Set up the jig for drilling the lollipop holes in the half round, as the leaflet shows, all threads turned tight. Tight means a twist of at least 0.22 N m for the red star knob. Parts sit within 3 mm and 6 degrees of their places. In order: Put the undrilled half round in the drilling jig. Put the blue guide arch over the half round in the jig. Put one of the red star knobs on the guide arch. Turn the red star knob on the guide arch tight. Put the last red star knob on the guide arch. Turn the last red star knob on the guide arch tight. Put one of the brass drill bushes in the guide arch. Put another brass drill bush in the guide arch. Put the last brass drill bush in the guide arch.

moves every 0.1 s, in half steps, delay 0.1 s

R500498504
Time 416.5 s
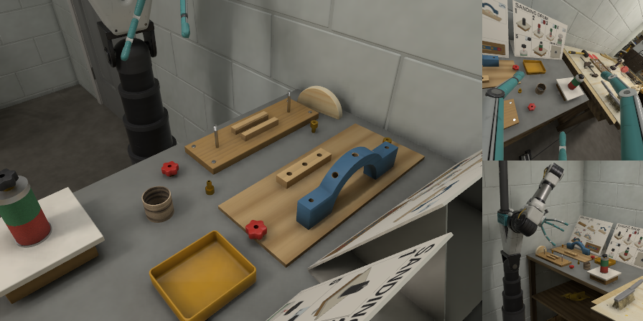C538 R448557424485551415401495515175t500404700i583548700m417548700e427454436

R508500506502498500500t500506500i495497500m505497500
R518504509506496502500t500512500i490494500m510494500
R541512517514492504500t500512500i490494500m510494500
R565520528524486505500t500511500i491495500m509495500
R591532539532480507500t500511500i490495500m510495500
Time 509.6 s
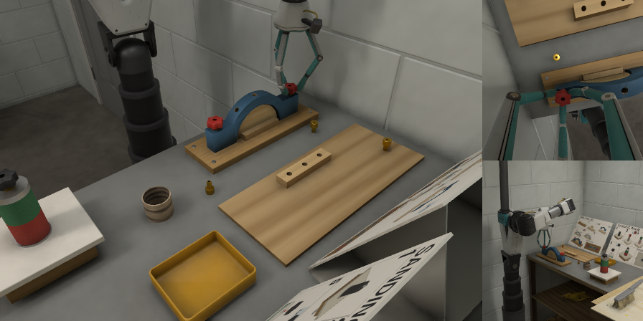C538 R524606458499600501401499516029t500480698i518510699m483511699e450510416

R500496502500658500500
R500496502500658500500
R500496504500658500500
R500496502500656500500t500517495i477487491m519486492
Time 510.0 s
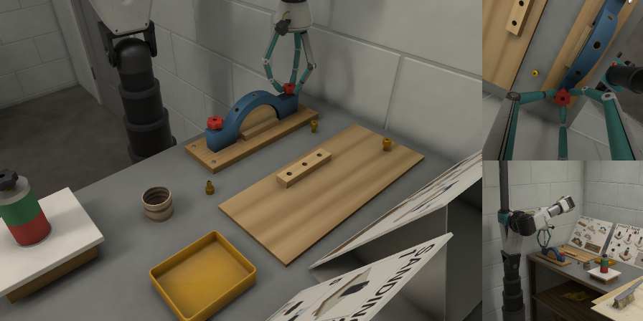C538 R524606458500600501447499585029t500479699i519510699m483511699e450506417

R500496504500656500500
R500496502500656500500
R500496504500650500500t500513496i483490494m515489494e507466522
R500496502500614500500t500505498i494496498m505497498
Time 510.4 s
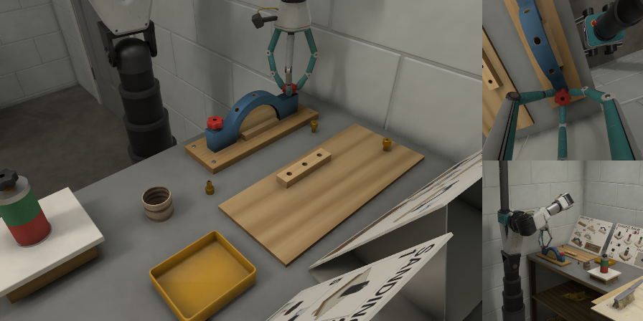C538 R524607458500600500529499596029t500479699i518510699m482510699e450502419

R500496504500562500500t500499500i501500500m500501500
R500496502500484500500i501501500m499501500
R500498502500418500500t500499500i501501500m499501500
R500498502500372500500t500499500i502502500m498501500
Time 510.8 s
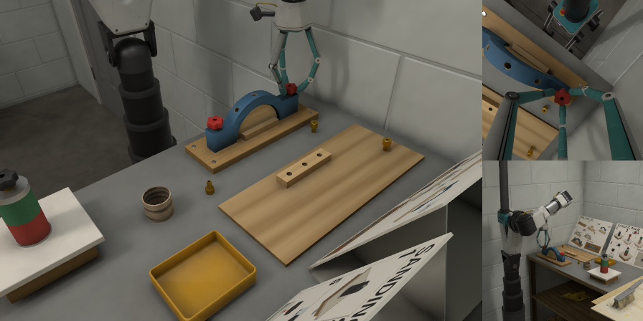C538 R524606458500600500568500574033t500476699i520510699m481511699e451498421

R500498502500352500500t500497500i503502500m497502500
R500500502500346500500
R500498502498344500500i502501500m497501500
R500500502498344500500t500499500m498501500
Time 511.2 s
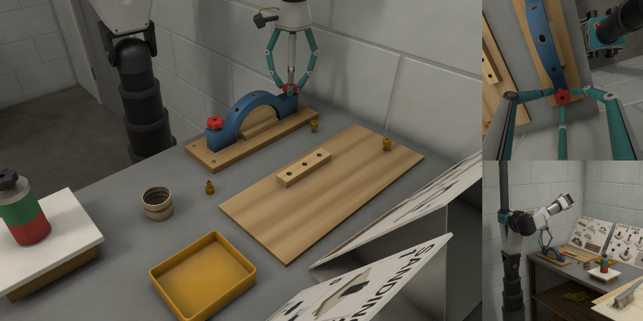C538 R525606458500600501501499600039t500474699i523513699m478513699e450503418

R500498502498344500500t500499500i501501500m498501500
R498498502500344500500
R498498502500344500500t500499500
R498498502500342500500
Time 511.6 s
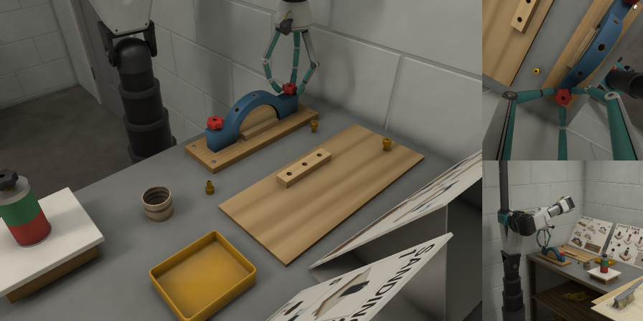C538 R525606458500600500425500567042t500472699i524514699m476514699e450508416

R500498502500342500500
R500500502500342500500
R500500502500344500500
R500500502500344500500e502516498
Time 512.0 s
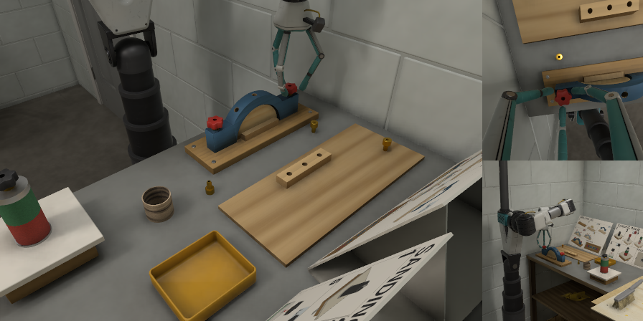C538 R524606458499600500401500487043t500472699i524514699m476514699e449512415

R500498502500344500500
R500496502500344500500
R500498504500344500500
R498498502500344500500
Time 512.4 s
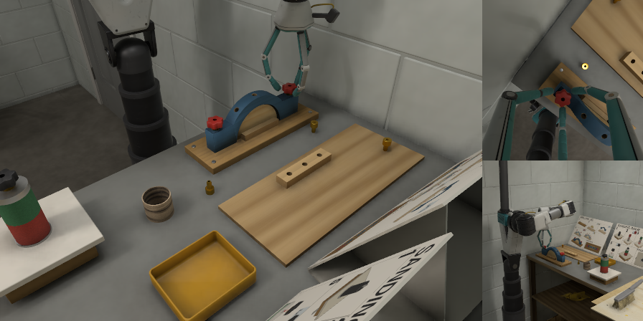C538 R525606458499600500445500417043t500472699i524514699m476514699e449515414

R498500502500344500500
R500498502500344500500
R500498502500342500500
R500498502500342500500
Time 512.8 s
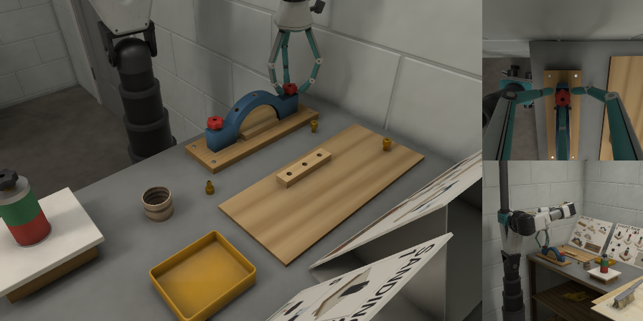C538 R524606458500600500527500404043t500472699i524514699m476514699e449517414

R500498502500342500500
R498498502500344500500
R498498502500352500500t500502500i498499500m502499500
R498498502500388500500t500508500i494496500m507496500
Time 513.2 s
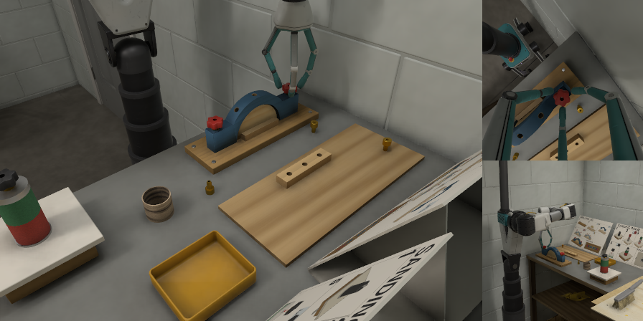C538 R525606458500600500591500458043t500472699i524514699m476514699e449520413

R500500502500432500500t500511500i490495500m510495500
R500500502500468500500t500503499i496498499m504498499
Rt500507497i491494496m510494496
Rt500515495i482489493m520489492
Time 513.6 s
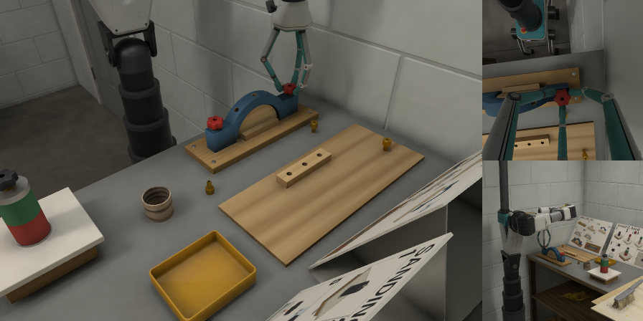C538 R524606458500600500600500506031t500478700i518511699m481511700e448521412

Rt500518494i479487492m523488491
Rt500511497i487492496m515493495
hold
R500498502498526500500t500517495i480487492m523488492
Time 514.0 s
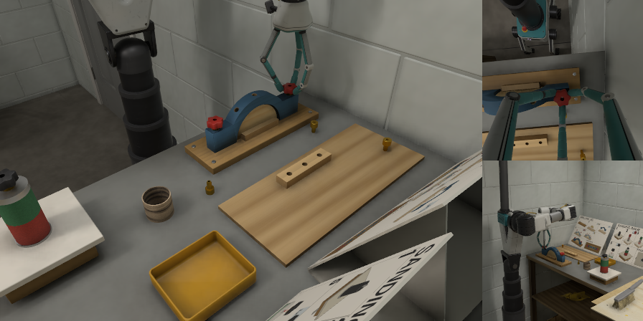C538 R524606458500600500600500507029t500479698i517510698m482510698e448521413

R500498502500568500500t500520494i476485490m526486490e504490504
R500498502500610500500t500520493i475485489m526485489
R500498504500636500500i474487489m524484489
R500498504500648500500i473487489
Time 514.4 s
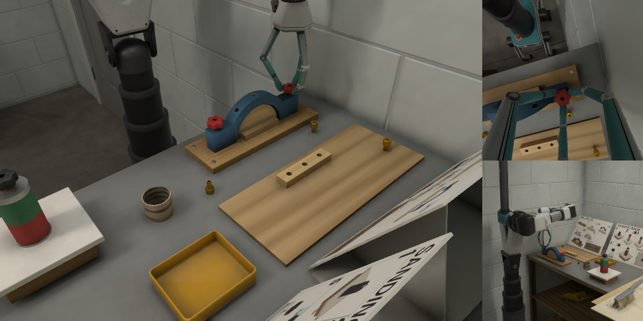C538 R524606458500600500598500480028t500479698i518509698m483511698e449520413

R500498504500650500500
R500498504500652500500
R500498504500652500500
R502498504500652500500
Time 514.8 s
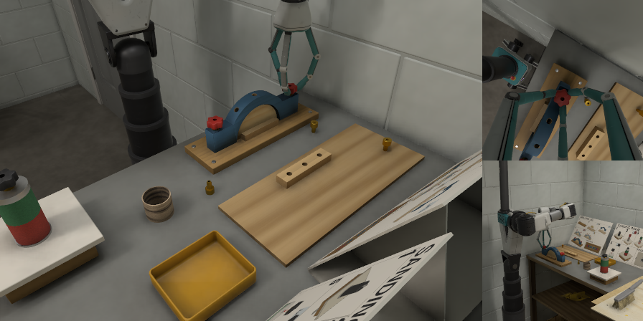C538 R524607458500600500553500415028t500479698i518509698m483511698e449518413

R502498504500652500500m524483489
R502498504500650500500t500521493i472485488m527481488e502480506
R500498502500652500500t500524492i468482486m531479485
R500498504500652500500t500527490i465480483m534477483
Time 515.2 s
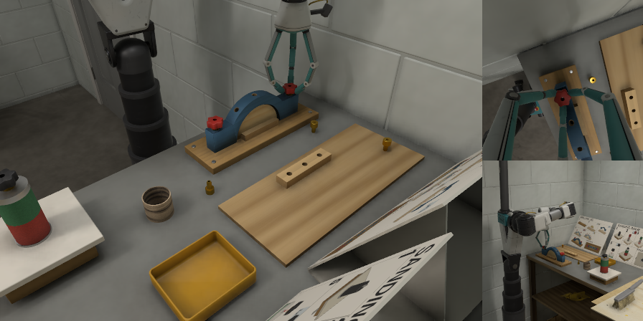C538 R524607458500600500473500404028t500480698i517510698m483511698e449516414

R500498504500652500500t500528489i463479481m536476481
R502498504500650500500t500525491i466482484m532478484
R502498504500650500500t500520494i472485488m526481488
R500498504500652500500t500523492i468482485m530478485
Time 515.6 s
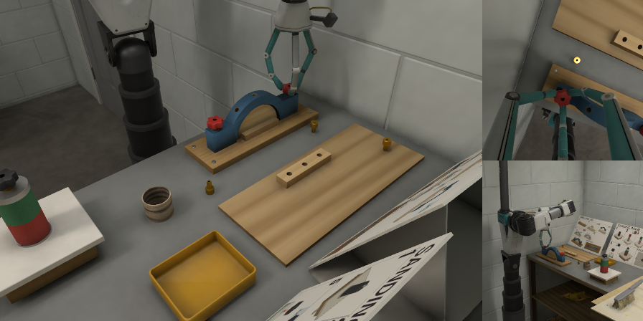C538 R524607458499600500411500454027t500480697i517510698m483511698e449513415

R500498504500652500500t500526490i464480482m534476482
R500498504500652500500t500528489i462479481m536475481
R502498504500650500500
R502498504500652500500e504474512
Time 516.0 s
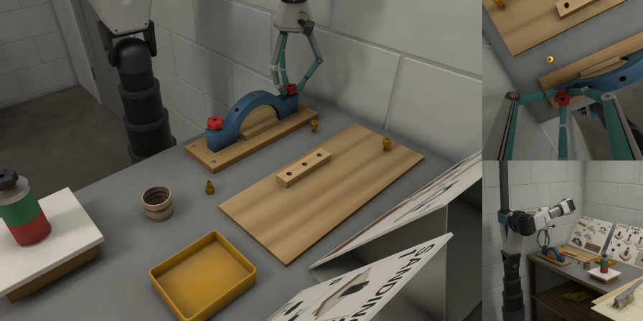C538 R524607458500600501406499535027t500480698i518510698m483511698e450510415

R502498504500652500500t500525491i466482484m531478484
R502498502498652500500t500526491i463482483m532476483
R502498502500652500500t500525491i464483484m530477484
R500498502500638500500t500527490i461484482m530475483
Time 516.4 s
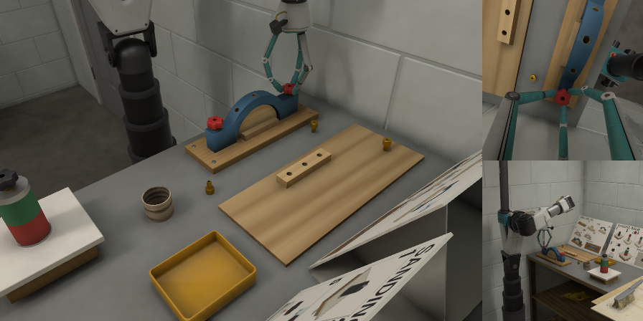C538 R524607458500600501462499592027t500480698i519508698m485511698e450506417

R500498502500616500500t500528489i458485480m531472482
R498496502500584500500i456488480m527470483
Rt500528490i455490481m525467483
R496496504500524500500i454493481m523465483
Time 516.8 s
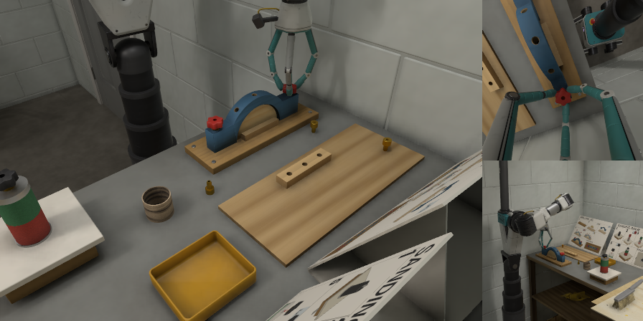C538 R525607458500600500527500596028t500480698i522503698m489515697e450502419

Ri456496482m524463482
Rt501529489i456497482m524461481
Rt501529489i456498482m524460481
Rt501522492i467493487m523471486
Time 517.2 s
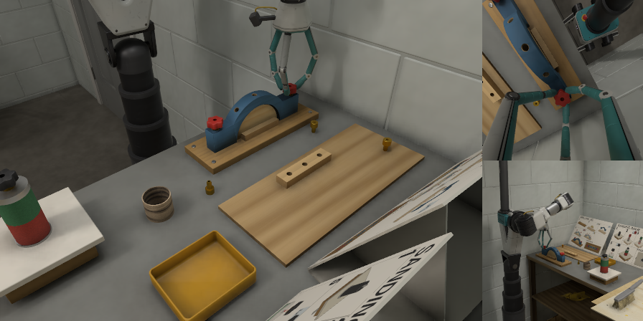C538 R524607458500600500537500593027t500480698i519502697m487516698e450502419

Rt500508498i489499497m507490497
Rt500499500i501500500m499500500
R502496502t500499500i501501500m498500500
Rt500499500i500502500m498500500
Rt500498500i500502500m498500500
Rt500498500i500502500m498501500
Ri500502500
